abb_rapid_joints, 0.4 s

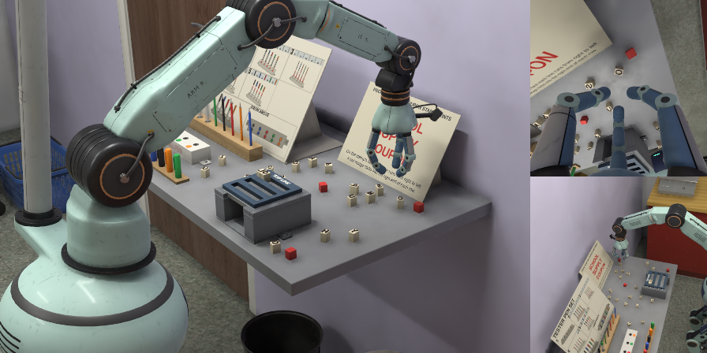R joints 2 44 68 0 62 148, 613 -28 99, -1 -1 -100, -87 -50 1, 28, tips 0 -22 146, 19 11 147, -19 11 147. Torso joints 291. Base. Camera -531 -1244 868, 50 75 -43, 82 -57 -4
MoveAbsJ [2.4,44.2,67.7,-0.2,61.8,147.8], vmax, fine, tool0;
g_MoveTo 28.1;
Set_thumb [0.0,-22.1,146.1];
Set_index [19.1,11.2,146.5];
Set_middle [-18.8,11.1,146.7];
Set_torso [290.5];
Set_base [0.0,0.0,0.0];

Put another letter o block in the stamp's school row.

MoveAbsJ [2.9,48.8,66.4,0.4,58.1,159.0], vmax, fine, tool0;
Set_thumb [0.0,-22.2,146.1];
Set_index [18.9,11.4,146.5];
Set_middle [-18.5,10.8,146.0];
Set_base [-0.1,0.0,0.0];
